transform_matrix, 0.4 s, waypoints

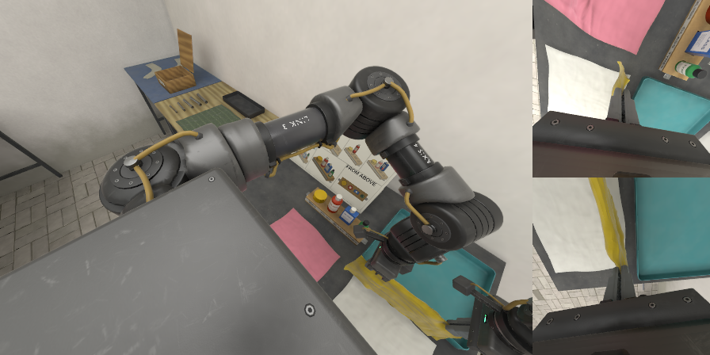R 438 -223 163, 0 0 -100, 99 15 0, 3. L 409 -25 163, 0 -1 -100, 99 15 -1, 2. Base. Camera 99 61 710, 38 49 -78, 79 -62 0
right matrix: -0.150 0.989 -0.002 0.438 0.989 0.150 0.003 -0.223 0.003 -0.002 -1.000 0.163; gripper: 0.003
left matrix: -0.147 0.989 -0.005 0.409 0.989 0.147 -0.009 -0.025 -0.008 -0.006 -1.000 0.163; gripper: 0.002
base: 0.000 0.000 0.000

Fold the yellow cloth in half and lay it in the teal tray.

right matrix: -0.149 0.989 0.000 0.436 0.989 0.149 0.003 -0.223 0.003 0.000 -1.000 0.164; gripper: 0.000
left matrix: -0.146 0.989 -0.003 0.408 0.989 0.146 -0.008 -0.025 -0.007 -0.004 -1.000 0.164; gripper: 0.004
base: 0.052 -0.003 -0.127
